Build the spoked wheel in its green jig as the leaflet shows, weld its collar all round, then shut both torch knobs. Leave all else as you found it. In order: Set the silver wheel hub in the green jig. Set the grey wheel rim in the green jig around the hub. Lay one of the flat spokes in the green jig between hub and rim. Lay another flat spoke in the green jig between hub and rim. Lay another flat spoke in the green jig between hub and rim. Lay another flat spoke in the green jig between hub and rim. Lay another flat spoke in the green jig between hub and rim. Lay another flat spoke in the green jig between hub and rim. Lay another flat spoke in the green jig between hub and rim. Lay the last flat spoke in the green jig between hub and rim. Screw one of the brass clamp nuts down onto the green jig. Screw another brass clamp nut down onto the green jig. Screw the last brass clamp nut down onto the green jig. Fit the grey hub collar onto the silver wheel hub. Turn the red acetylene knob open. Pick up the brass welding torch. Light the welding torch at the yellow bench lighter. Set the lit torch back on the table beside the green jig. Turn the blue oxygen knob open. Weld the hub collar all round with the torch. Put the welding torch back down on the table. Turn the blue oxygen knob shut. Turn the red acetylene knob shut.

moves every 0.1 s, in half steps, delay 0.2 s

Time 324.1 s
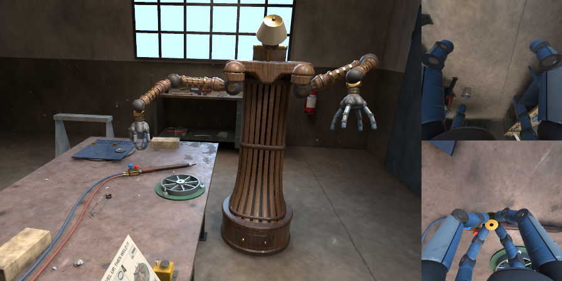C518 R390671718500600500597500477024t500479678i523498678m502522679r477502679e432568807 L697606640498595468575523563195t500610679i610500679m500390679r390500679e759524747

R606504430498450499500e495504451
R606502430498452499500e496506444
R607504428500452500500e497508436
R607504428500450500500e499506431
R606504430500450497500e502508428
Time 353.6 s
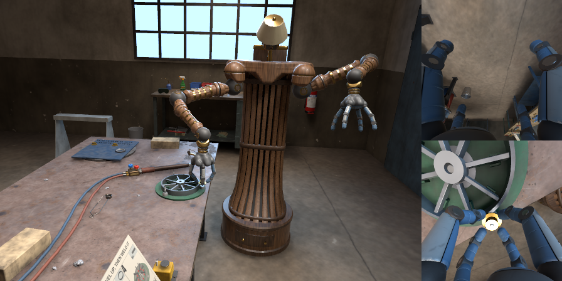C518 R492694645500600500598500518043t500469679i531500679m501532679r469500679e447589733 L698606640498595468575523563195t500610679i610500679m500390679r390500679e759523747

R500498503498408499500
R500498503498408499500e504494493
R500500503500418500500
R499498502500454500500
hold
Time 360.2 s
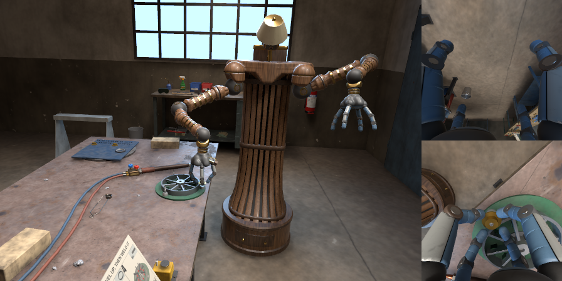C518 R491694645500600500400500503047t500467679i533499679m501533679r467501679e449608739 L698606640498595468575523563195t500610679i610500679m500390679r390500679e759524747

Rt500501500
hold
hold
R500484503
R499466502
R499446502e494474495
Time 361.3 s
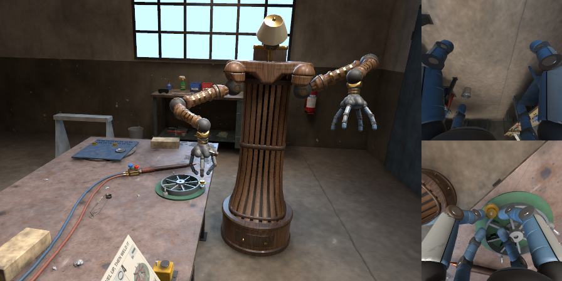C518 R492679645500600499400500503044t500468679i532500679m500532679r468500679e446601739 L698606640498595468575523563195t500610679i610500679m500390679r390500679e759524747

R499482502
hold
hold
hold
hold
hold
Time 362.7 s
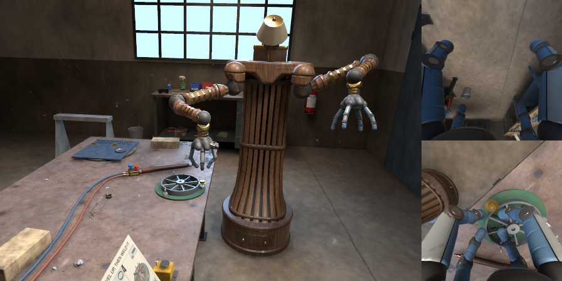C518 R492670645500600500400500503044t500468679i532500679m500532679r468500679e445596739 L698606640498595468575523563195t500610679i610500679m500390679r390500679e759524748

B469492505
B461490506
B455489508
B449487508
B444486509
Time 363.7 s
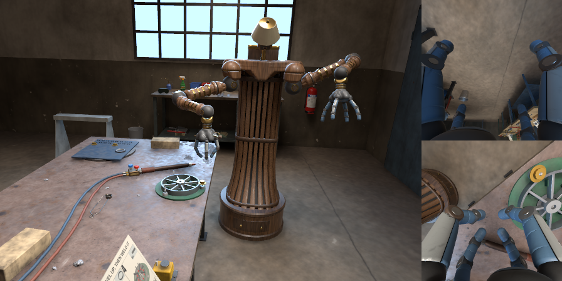C518 R497670690500600500400500497044t500468679i532500679m500532679r468500679e445596778 L703606697500595468571523567195t500610679i610500679m500390679r390500679e758524804

B433483511
B435483511
B439484510
B443485509
B447487509
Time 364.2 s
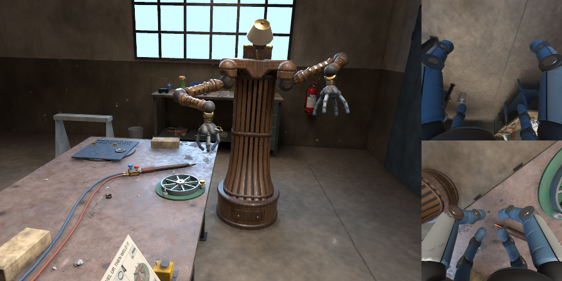C518 R499670723500600500400500493044t500468679i532500679m500532679r468500679e443596809 L704606739501595467568523570195t500610679i610500679m500390679r390500679e755524848

B452488508
B458490507
B465491506
B473493504
B481495503
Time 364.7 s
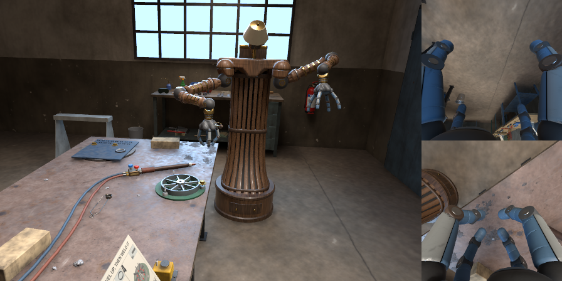C518 R499670747500600500401500490044t500468679i532500679m500532679r468500679e441596832 L704606770502595467566523572195t500610679i610500679m500390679r390500679e751524881

B489497502
B495498501
B497492502
B494481506
B490469509
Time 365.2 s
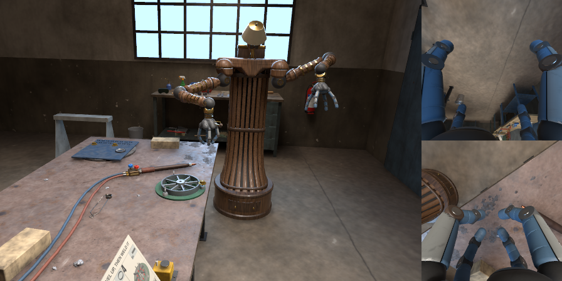C518 R499670754500600500401500489044t500468679i532500679m500532679r468500679e440596840 L703606778503595468565523572195t500610679i610500679m500390679r390500679e750524892

B486459512
B483450514
B481444516
L500500500 B481442517
B481441517
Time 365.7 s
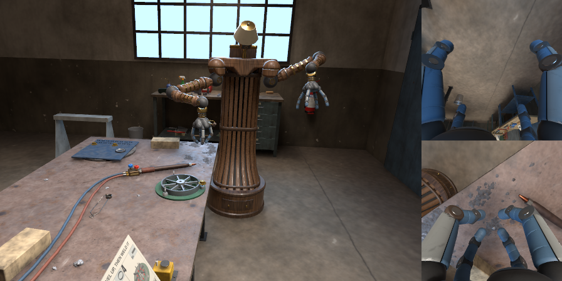C518 R485670758500600500401500485044t500468679i532500679m500532679r468500679e425596842 L688606791504595468562523575195t500610679i610500679m500390679r390500679e732523906

B481443517
B483447516
B485454513
B487462510
B490473508
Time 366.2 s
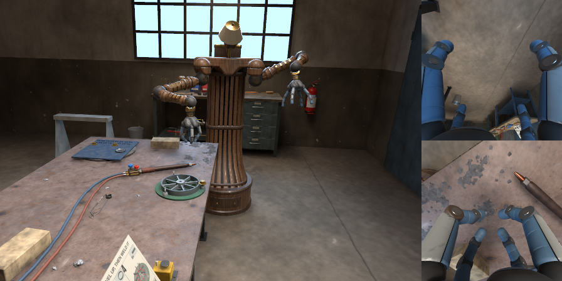C518 R465670763500600500402500478044t500468679i532500679m500532679r468500679e400596842 L666606809506595468557523579195t500610679i610500679m500390679r390500679e702524926

B495484505
hold
hold
hold
hold
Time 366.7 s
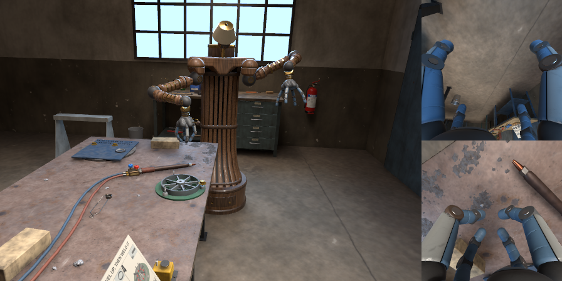C518 R458670764500600500403500476044t500468679i532500679m500532679r468500679e389596842 L658606814507595468556523580195t500610679i610500679m500390679r390500679e689524934

hold
R495498503
hold
hold
hold
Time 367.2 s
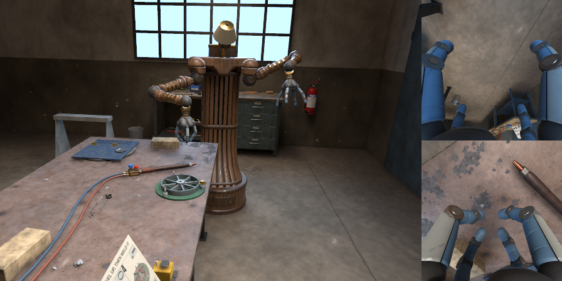C518 R458670764500600500403500476044t500468679i532500679m500532679r468500679e389596843 L658606814507595468556523580195t500610679i610500679m500390679r390500679e689524934

hold
R477500509500490500500
R450502518500476500500
R423502528500464500500e458492546
R402504534500454500500e448486560
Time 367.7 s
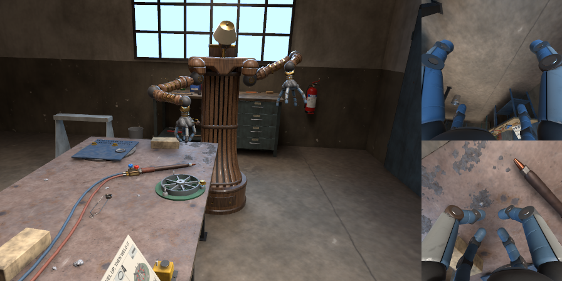C518 R455670765500600500404500471044t500468679i532500679m500532679r468500679e388596844 L658606814507595468555523580195t500610679i610500679m500390679r390500679e689524934

R392504536498450499500e448488566
R392506536500450500500e452490567
R395504536500448500500e458492567
R395504536500448500500e462488565
R394506537502450501500
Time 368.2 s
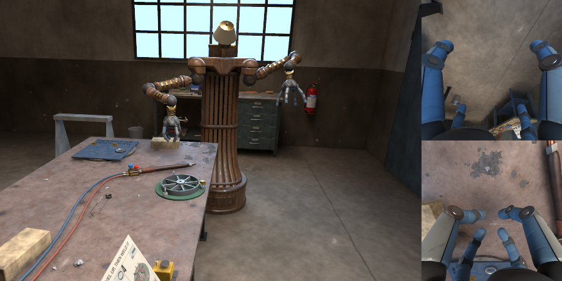C518 R428672775500600499427500432044t500468679i532500679m500532679r468500679e374593862 L658606814507595468556523580195t500610679i610500679m500390679r390500679e689524934

R392506536502450501500
R392504536500448500500e473488561
R394504537500448500500e476482558
R394504537502448501500
R395504536500448500500
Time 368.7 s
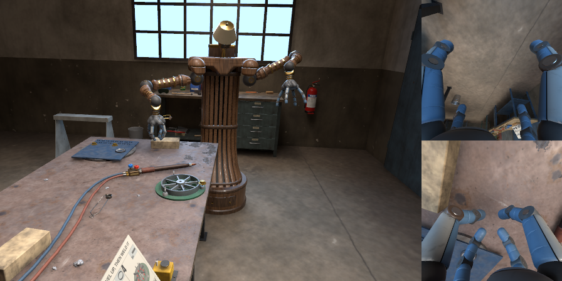C518 R398674785501600500469500405044t500468679i532500679m500532679r468500679e364591881 L658606814507595468556523580195t500610679i610500679m500390679r390500679e689524934

R395504536499450502500e486492546
R394504537499450502500e488486545
R394504537500448503500
R395504539500448503500
R396504537500448500500e495498530
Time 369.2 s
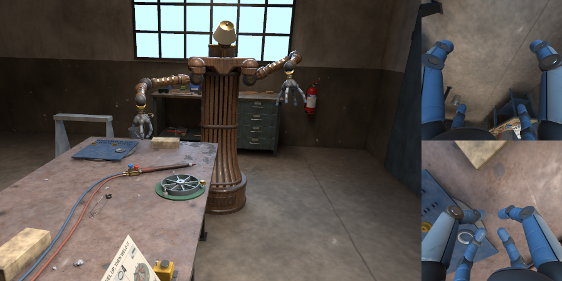C518 R369675795501600500518500402044t500468679i532500679m500532679r468500679e360588897 L658606814507595468556523580195t500610679i610500679m500390679r390500679e689524934

R395504536500448500500e496494523
R395506536500448503500e497496519
R396506537500448503500e498500517
R396502537499450502500e498500509
R395502536499450502500e500502506
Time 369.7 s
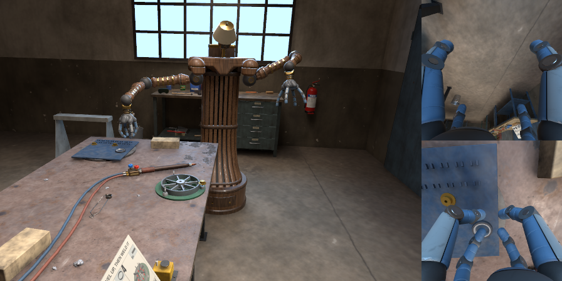C518 R339677806501600501563500423044t500468679i532500679m500532679r468500679e359587905 L658606814507595468556523580195t500610679i610500679m500390679r390500679e690524933

R395504536499448502500e501502496
R405506534500452503500
R435522523500468503500
R470536511499484504500
R492532503499494504500
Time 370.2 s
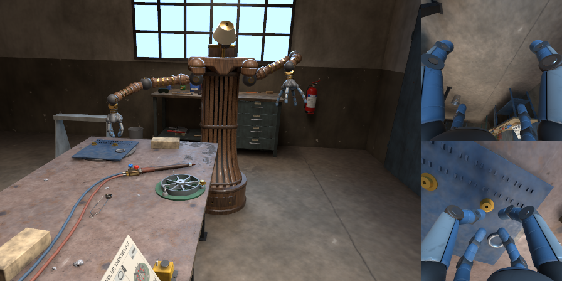C518 R311680816501600501591499459044t500468679i532500679m500532679r468500679e359588906 L658606814507595468556523580195t500610679i610500679m500390679r390500679e689524933

R502520501
R504510501
hold
hold
hold
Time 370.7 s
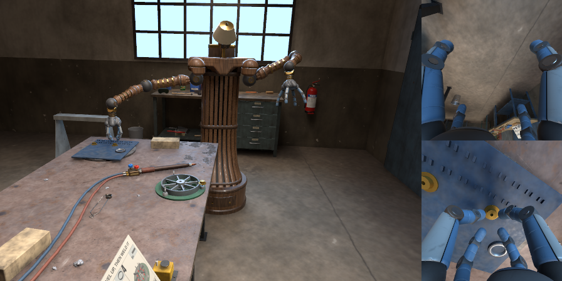C518 R309687816500600500593500463044t500468679i532500679m500532679r468500679e359593905 L658606814507595468556523580195t500610679i610500679m500390679r390500679e689524933

hold
R502496501
R504494501
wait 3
R500518503
R500536503
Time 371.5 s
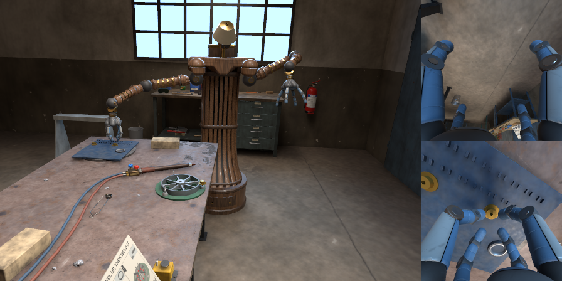C518 R310686816500600500593500463044t500468679i532500679m500532679r468500679e359592905 L658606814507595468556523580195t500610679i610500679m500390679r390500679e689524933

R500540503e505520485
R502536501e505512488
R502528501e503514487
R503518503
R503506503
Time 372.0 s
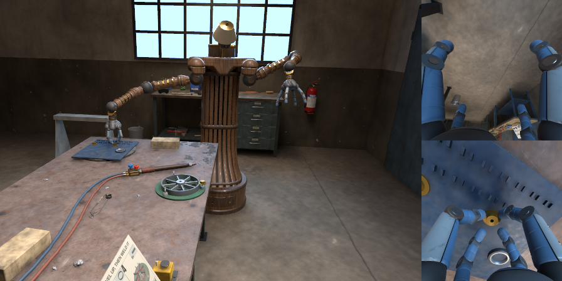C518 R309695816500600500593500463044t500468679i532500679m500532679r468500679e360596903 L658606814507595468556523580195t500610679i610500679m500390679r390500679e689524933

hold
R502498501
Rt500502500i497500500m500497500r502500500
Rt500508500i492500500m500492500r508500500
Rt500511500i488500500m500488500r512500500
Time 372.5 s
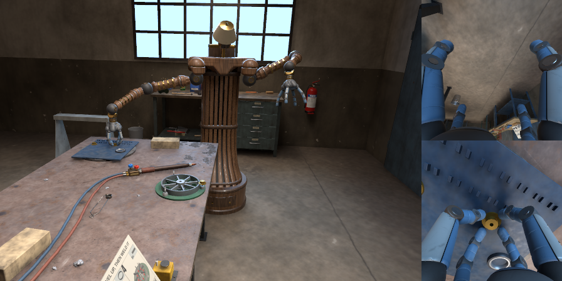C518 R309698816500600500593500463044t500468679i532500679m500532679r468500679e361598902 L658606814507595468556523580195t500610679i610500679m500390679r390500679e690524933

Rt500512500i488500500m500488500r512500500
Rt500502499i496500498m500496498r503500498
Rt500508495i487500492m500487492r513500492
Rt500516490i476500484m500475484r524500484
Rt500521488i468501480m499469480r532499480
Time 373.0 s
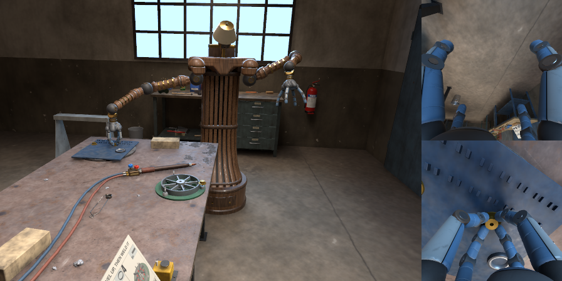C518 R309698816500600500593500463025t500478679i523499680m500523680r477500679e361598902 L658606814507595468556523580195t500610679i610500679m500390679r390500679e690524933

Rt500520488
hold
hold
R502480501
R502458501
R500432503
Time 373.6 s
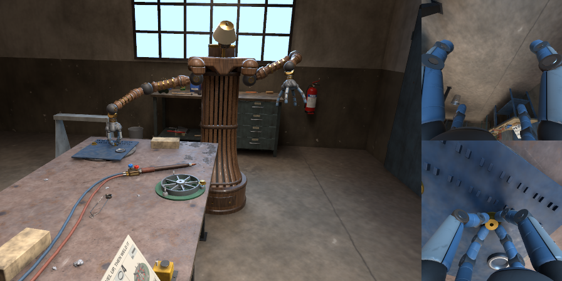C518 R309698816500600500593500463024t500479678i523499679m501522679r477501679e361598902 L658606814507595468556523580195t500610679i610500679m500390679r390500679e690524933

R503416503
R503408503e491450508
R502412501e493450505
R500432503e496464502
R502456501e497478495
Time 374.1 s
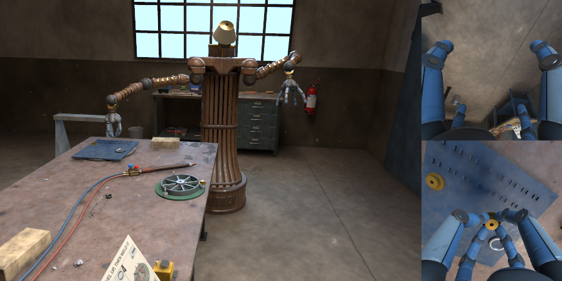C518 R309675816499600500593501463024t500479678i523499679m501522679r477501679e358586907 L658606814507595468555523580195t500610679i610500679m500390679r390500679e690524933

R502476501
R502490501
hold
hold
hold
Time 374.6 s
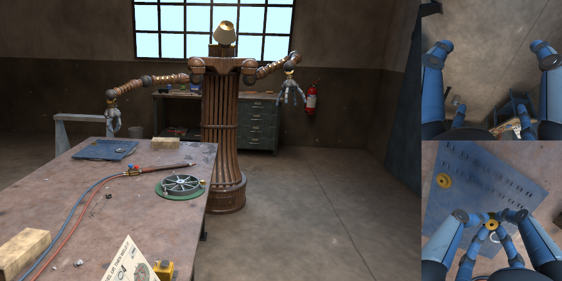C518 R309670816500600500593500463024t500479678i523499679m501522679r477501679e358583907 L658606814507595468556523580195t500610679i610500679m500390679r390500679e690524933

B502506498
B506517495
B510529492
B514539489
B517548486
B519555484
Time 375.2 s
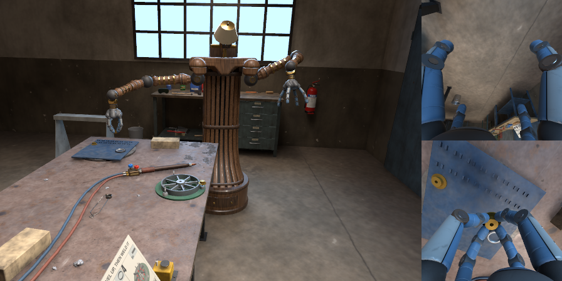C518 R316670818500600500592500461024t500479678i523499679m501522679r477501679e369583908 L664606809507595468557523579195t500610679i610500679m500390679r390500679e701524926

B521558484
B521558483
B521557483
B519553485
B517547487
